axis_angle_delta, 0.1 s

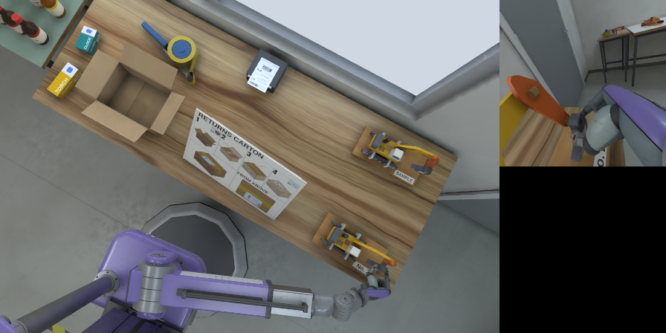R 365 -685 94, 79 -5 -62, -14 -99 -10, 9, tips 15 26 121, 15 66 123, 7 33 70, -8 28 64, -17 31 57. Base. Camera 387 -167 1416, 10 4 -99, 40 -92 1

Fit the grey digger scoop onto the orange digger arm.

position: 0.5 -0.1 0.0; gripper: 0.0; thumb: 0.1 1.3 -0.4; index: 0.2 -1.4 -0.3; middle: 0.0 0.0 0.1; ring: 0.0 0.0 -0.2; little: 0.1 0.0 0.1
base: 0.0 0.0 0.0
